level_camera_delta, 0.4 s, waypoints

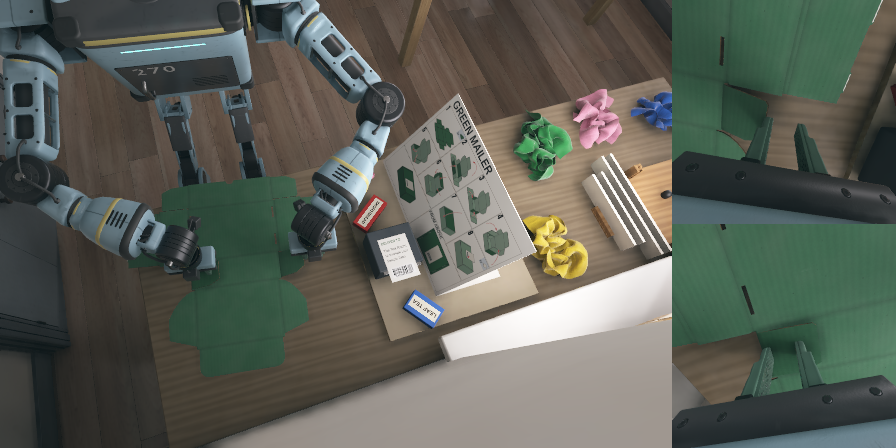R -279 1074 276, 0 100 0, 99 0 15, 29. L 9 1050 322, 2 100 0, 99 -2 16, 29. Base. Camera 1095, 6 93 36, 100 -7 0

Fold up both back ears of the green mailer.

R502509500500499501501 L445470490499500503501 B499500500
